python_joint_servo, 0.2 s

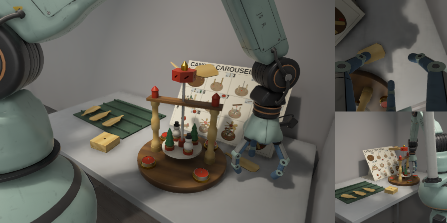R joints 41 42 100 9 32 111, 364 -345 42, 0 0 -100, -94 -34 0, 89, tips 0 -58 147, 44 25 147, -43 25 147. Torso joints 279. Base. Camera -150 -400 399, 77 50 -40, 55 -84 1
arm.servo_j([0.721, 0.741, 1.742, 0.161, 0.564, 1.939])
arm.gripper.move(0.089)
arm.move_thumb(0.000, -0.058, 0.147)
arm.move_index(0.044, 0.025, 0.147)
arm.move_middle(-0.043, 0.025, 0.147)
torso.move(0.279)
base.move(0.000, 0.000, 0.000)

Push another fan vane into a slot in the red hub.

arm.servo_j([0.707, 0.741, 1.731, 0.156, 0.574, 1.976])
arm.gripper.move(0.071)
arm.move_thumb(0.000, -0.050, 0.147)
arm.move_index(0.034, 0.019, 0.140)
arm.move_middle(-0.033, 0.019, 0.139)
